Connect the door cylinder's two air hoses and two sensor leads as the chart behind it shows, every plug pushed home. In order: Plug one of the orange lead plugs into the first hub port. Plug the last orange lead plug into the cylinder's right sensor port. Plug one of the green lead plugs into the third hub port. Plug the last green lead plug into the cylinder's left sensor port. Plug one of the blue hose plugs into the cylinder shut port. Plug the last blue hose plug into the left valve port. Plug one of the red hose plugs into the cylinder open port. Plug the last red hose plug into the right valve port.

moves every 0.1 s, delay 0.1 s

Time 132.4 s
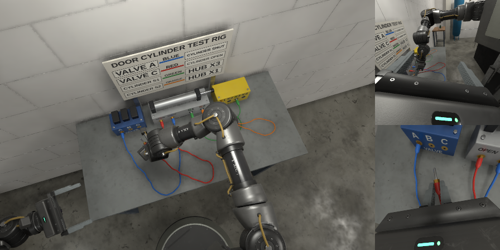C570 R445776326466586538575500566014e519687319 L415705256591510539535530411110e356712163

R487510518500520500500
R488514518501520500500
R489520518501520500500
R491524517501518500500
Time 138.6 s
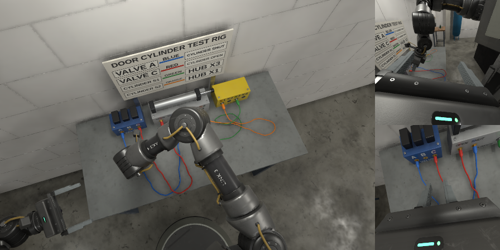C570 R444755317484586549595500530029e499663308 L415705256591510539535530411110e356712163

done
